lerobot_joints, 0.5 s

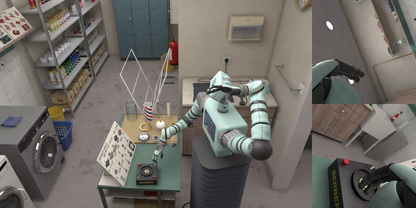R joints 13 25 -32 114 47 -85 37, 391 -102 989, 0 1 -100, 85 53 1, 42, tips 13 12 104, 20 66 105, 5 67 105. L joints 160 92 -54 125 138 -133 52, 153 257 1711, 81 54 -21, -58 69 -44, 81, tips 13 10 103, 18 -89 104, 3 -90 105. Torso joints 443. Base. Camera 545 1124 2340, -11 -81 -57, -98 17 -6
{"right_j1.pos": 13.1, "right_j2.pos": 25.4, "right_j3.pos": -32.4, "right_j4.pos": 114.0, "right_j5.pos": 47.1, "right_j6.pos": -85.2, "right_j7.pos": 37.1, "right_grip.pos": 52, "right_thumb_x.pos": 12.9, "right_thumb_y.pos": 12.1, "right_thumb_z.pos": 104.4, "right_index_x.pos": 20.1, "right_index_y.pos": 66.5, "right_index_z.pos": 105.0, "right_middle_x.pos": 5.2, "right_middle_y.pos": 66.8, "right_middle_z.pos": 105.0, "left_j1.pos": 159.9, "left_j2.pos": 92.5, "left_j3.pos": -54.2, "left_j4.pos": 125.2, "left_j5.pos": 138.0, "left_j6.pos": -132.5, "left_j7.pos": 52.1, "left_grip.pos": 100, "left_thumb_x.pos": 12.8, "left_thumb_y.pos": 10.4, "left_thumb_z.pos": 103.3, "left_index_x.pos": 17.8, "left_index_y.pos": -89.1, "left_index_z.pos": 104.2, "left_middle_x.pos": 3.4, "left_middle_y.pos": -89.6, "left_middle_z.pos": 105.2, "t1.pos": 442.8, "forward.pos": 0.0, "left.pos": 0.0, "turn_left.pos": 0.0}

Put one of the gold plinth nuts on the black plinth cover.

{"right_j1.pos": -3.8, "right_j2.pos": 38.3, "right_j3.pos": -20.8, "right_j4.pos": 128.6, "right_j5.pos": 48.3, "right_j6.pos": -83.6, "right_j7.pos": 42.3, "right_grip.pos": 52, "right_thumb_x.pos": 13.2, "right_thumb_y.pos": 11.8, "right_thumb_z.pos": 104.2, "right_index_x.pos": 20.0, "right_index_y.pos": 66.8, "right_index_z.pos": 105.0, "right_middle_x.pos": 5.2, "right_middle_y.pos": 66.6, "right_middle_z.pos": 105.0, "left_j1.pos": 159.9, "left_j2.pos": 92.4, "left_j3.pos": -54.3, "left_j4.pos": 125.1, "left_j5.pos": 138.1, "left_j6.pos": -132.6, "left_j7.pos": 52.2, "left_grip.pos": 100, "left_thumb_x.pos": 12.7, "left_thumb_y.pos": 10.3, "left_thumb_z.pos": 103.3, "left_index_x.pos": 17.8, "left_index_y.pos": -89.0, "left_index_z.pos": 104.3, "left_middle_x.pos": 3.4, "left_middle_y.pos": -89.5, "left_middle_z.pos": 105.2, "t1.pos": 442.8, "forward.pos": 0.1, "left.pos": 0.1, "turn_left.pos": 0.0}
